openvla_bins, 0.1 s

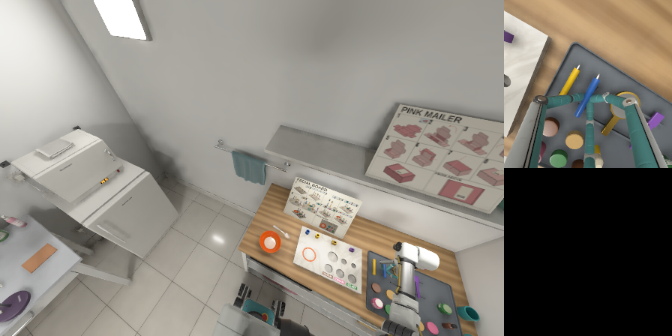R 780 596 979, 1 65 76, 90 32 -29, 7, tips 0 -15 199, 7 6 197, -2 6 198. Base. Camera 1163, -1 -67 -74

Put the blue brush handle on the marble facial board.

118 115 122 144 121 118 19 128 128 128 128 128 128 128 128 128 128 128 128
